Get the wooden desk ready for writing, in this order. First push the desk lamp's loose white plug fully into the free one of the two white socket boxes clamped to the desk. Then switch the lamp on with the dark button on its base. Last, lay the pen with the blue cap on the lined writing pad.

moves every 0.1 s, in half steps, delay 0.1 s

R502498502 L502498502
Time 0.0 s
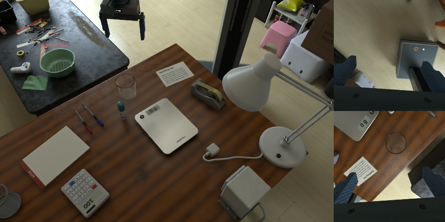C555 R467645427500600501401500512110e463532497 L681619416500600500401500513110e713511482

R502502502 L502502502
R500514502e502516496 L502514502e496516496
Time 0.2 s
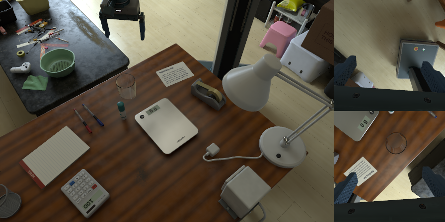C555 R467645427500600501401500512110e463532496 L681619416500600500401500513110e713511482

R500530502e502534498 L500532502e496534498
R500548502e502550496 L500550502e496550496
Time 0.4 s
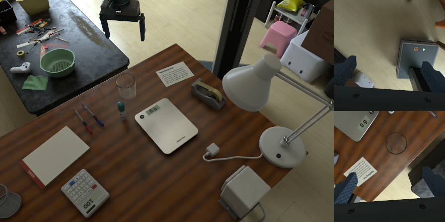C555 R467648427500600501401500512110e463534496 L681622416500600500401500513110e713514482

R502558502e500556492 L500560502e498556492
R502562502e501556490 L502562502e501556490
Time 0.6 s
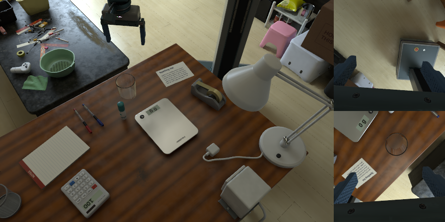C555 R467655427500600501401500512110e463539496 L680629416500600500401500513110e713519481

R502554502e500554494 L502554502e498552494
R502550502e502552496 L502550502e498550496
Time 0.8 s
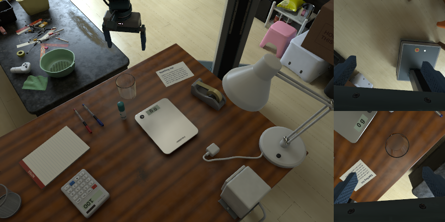C555 R467659427500600501401500512110e463544496 L680633416500600500401500513110e714524481

R500546504e502550498 L502546504e496550498
R500548504e502550496 L502548504e498550496
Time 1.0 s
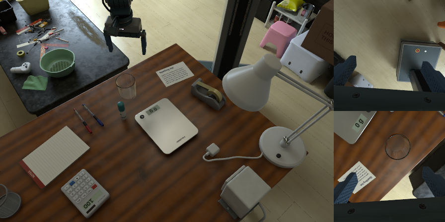C555 R467664427500600501401500512110e463549496 L681639416500600500401500513110e714528481

R500542502e502548498 L500542504e496548500
R502530502e504540502 L500532502e494540504
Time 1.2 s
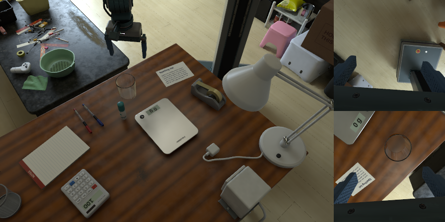C555 R467668427500600501401500512110e463554496 L681642416500600500401500513110e714533481

hold
hold
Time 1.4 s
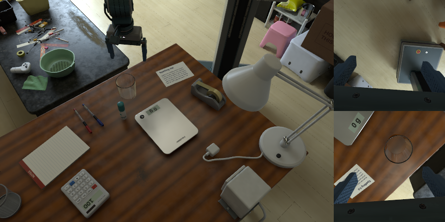C555 R467670427500600501401500512110e463556497 L680644416500600500401500513110e713536482

hold
hold
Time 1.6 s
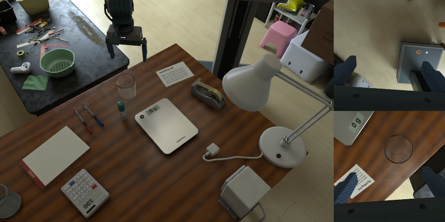C555 R467669427500600501401500512110e463556497 L680644416500600500401500513110e713536482

R500500502
hold
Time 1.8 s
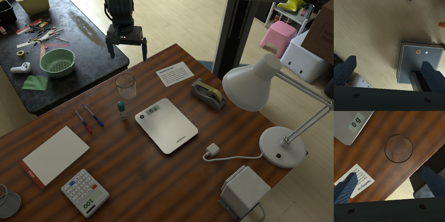C555 R467670427500600501401500512110e463556497 L680644416500600500401500513110e713536482

hold
R498498502
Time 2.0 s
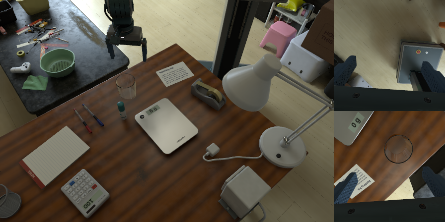C555 R467670427500600501401500512110e463556497 L680644416500600500401500513110e713536482

R496496504496502500500
R492494504494506498500
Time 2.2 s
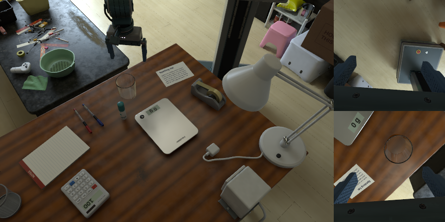C555 R466670427500600500401500513110e463557497 L681644416500600500401500513110e713536482

R486492503490510495500
R480490503486512495500
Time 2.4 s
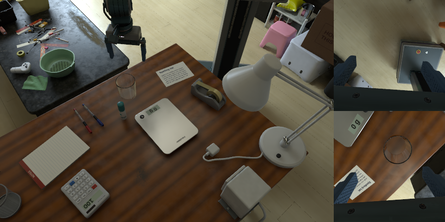C555 R465669427501600498401501516110e461558500 L681644416500600500401500513110e713536482

R478490505484514495500
R478492503482516493500
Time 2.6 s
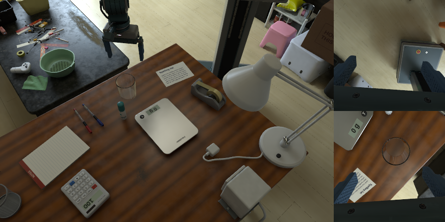C555 R462668427503600491402504521110e457561506 L680644416500600500401500513110e713536482

R476492503478518491500
R476492499477520489500
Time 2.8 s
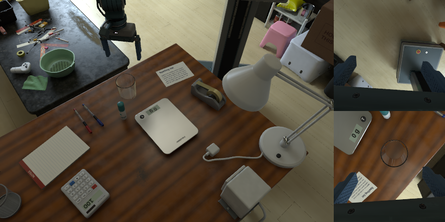C555 R461668427505599486403508525110e452565512 L680644416500600500401500513110e713536482

R480494497475520487500
R484496491473522484500
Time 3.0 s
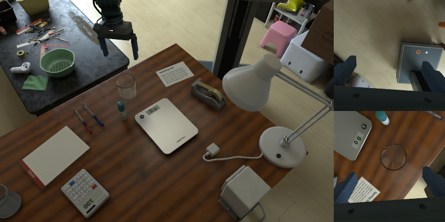C555 R459667427507597478406514530110e448572520 L680644416500600500401500513110e713536482

R489498487471522484500
R495498482469524482500
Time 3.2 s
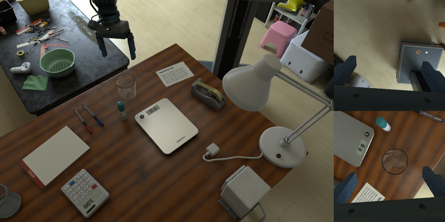C555 R457667425511594467410523536110e443582527 L680644416500600500401500513110e713536482

R501496476469524480500
R508496470469522480500
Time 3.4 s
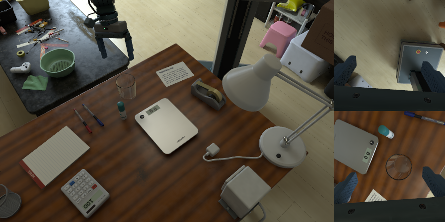C555 R457667423514589457415533540110e440593533 L680644416500600500401500513110e713536482

R514492467469520478500
R520490461469520478500e488636531
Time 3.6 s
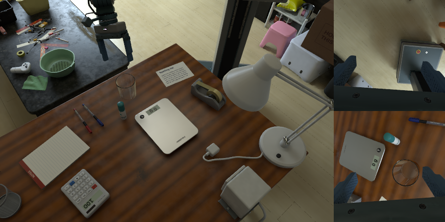C555 R458667420517583447420542542110e438604537 L680644416500600500401500513110e713536482

R524488457469520476500e497638518 Le498500498
R528486457471518478500
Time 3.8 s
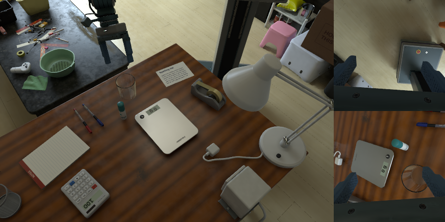C555 R460667416518579441424550542110e437617539 L680644416500600500401500513110e713536482

R530480456471516478500
R532480458473514479500
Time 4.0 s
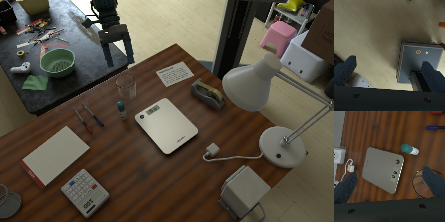C555 R462665412520572433430558541110e438628539 L680644416500600500401500513110e713536482

R530476460477512481500
R530476464481510483500
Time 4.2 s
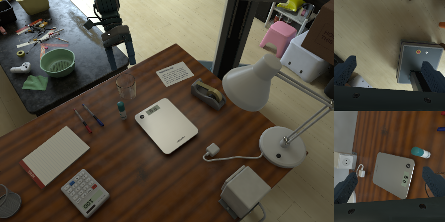C555 R465663407522564426437567539110e439636537 L680644416500600500401500513110e713536482

R528478469483508485500
R523480475485506487500
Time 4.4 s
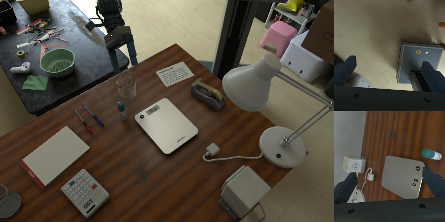C555 R467662405523560423440571538110e441644535 L680644416500600500401500513110e713536482

R519484481489504489500
R513488489492502494500
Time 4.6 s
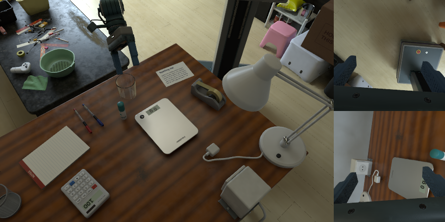C555 R469660403524556421443574536110e442648534 L680644416500600500401500513110e713536482

R508492494
hold
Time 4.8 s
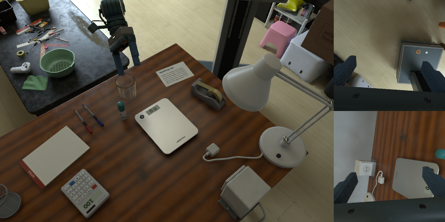C555 R470660402524555420444575535110e443650533 L680644416500600500401500513110e713536482

hold
hold
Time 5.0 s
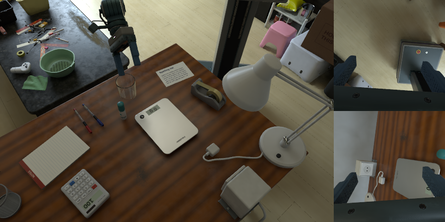C555 R470660402524555420444576535110e443650533 L680644416500600500401500513110e713536482

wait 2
R502496504
R502494506
hold
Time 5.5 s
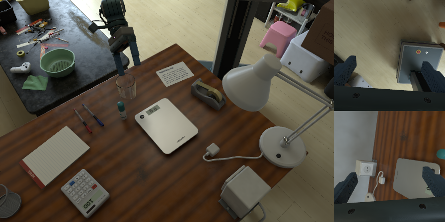C555 R470660402524554420444576535110e443649533 L680644416500600500401500513110e713536482

hold
hold
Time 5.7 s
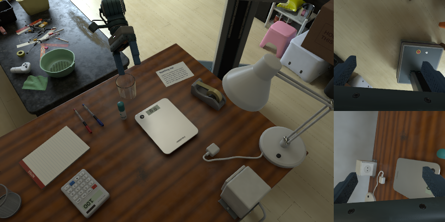C555 R470659402524554420444576535110e442649534 L680644416500600500401500513110e713536482

R502500502500500500460
R510508495504500498460
R519518485508498494460
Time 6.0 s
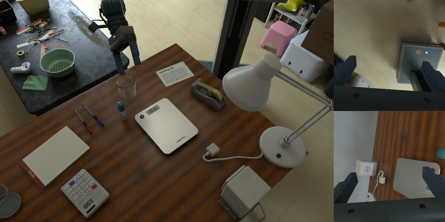C555 R470660402524555420444575535110e443651533 L680644416500600500401500513110e713536482

R536534468515496491460
R551548451523494489468
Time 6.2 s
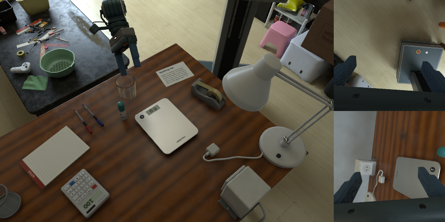C555 R473663400527557423446576538070e447661527 L680644416500600500401500513110e713536482

R564558435529494490500
R574558428533494488500
